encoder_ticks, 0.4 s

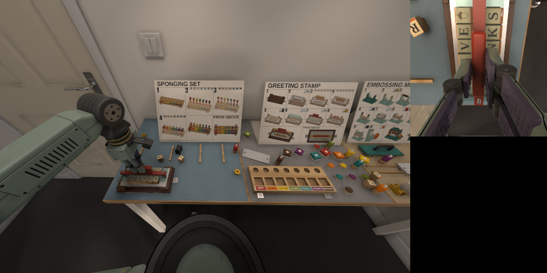R joints -106 102 74 126 71 95 69, 506 240 108, 0 0 -100, -100 2 0, 14. Torso joints 608. Base. Head 0 46. Camera 237 0 539, 70 0 -72, 0 -100 0
844,3203,2894,3480,2859,3133,2830,14,608,0,0,2048,2048,2569

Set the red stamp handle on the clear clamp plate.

842,3201,2898,3483,2863,3131,2830,7,608,0,0,2048,2048,2569
